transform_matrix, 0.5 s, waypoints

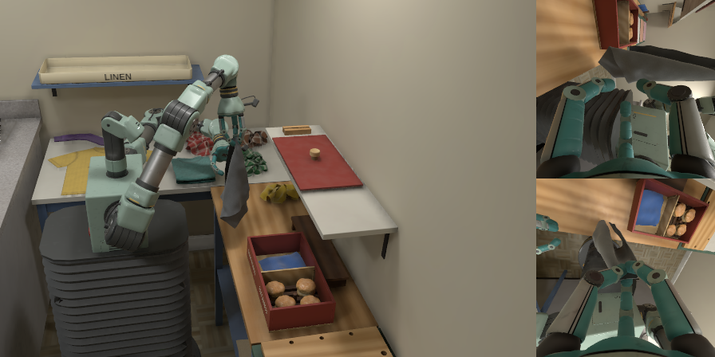R 412 42 405, 10 -25 -96, -32 -93 20, 0, tips 0 -4 147, 8 2 148, -7 6 148. L 415 197 205, 3 -95 -31, 47 -26 84, 36, tips 0 26 147, 23 -13 146, -22 -13 147. Base. Camera 127 -1540 1156, 22 85 -49, 97 -22 4
right matrix: 0.943 -0.319 0.100 0.412 -0.287 -0.926 -0.245 0.042 0.171 0.203 -0.964 0.405; gripper: 0.000; thumb: 0.000 -0.004 0.147; index: 0.008 0.002 0.148; middle: -0.007 0.006 0.148
left matrix: 0.881 0.471 0.033 0.415 0.174 -0.258 -0.950 0.197 -0.439 0.844 -0.309 0.205; gripper: 0.036; thumb: 0.000 0.026 0.147; index: 0.023 -0.013 0.146; middle: -0.022 -0.013 0.147
base: 0.000 0.000 0.000

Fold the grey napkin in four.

right matrix: 0.987 0.026 0.161 0.407 0.056 -0.982 -0.181 0.046 0.154 0.188 -0.970 0.404; gripper: 0.032; thumb: 0.000 0.020 0.132; index: -0.023 -0.013 0.123; middle: 0.023 -0.013 0.124
left matrix: 0.881 0.472 0.035 0.415 0.181 -0.267 -0.946 0.197 -0.438 0.840 -0.321 0.205; thumb: 0.000 0.027 0.146; index: 0.022 -0.013 0.147
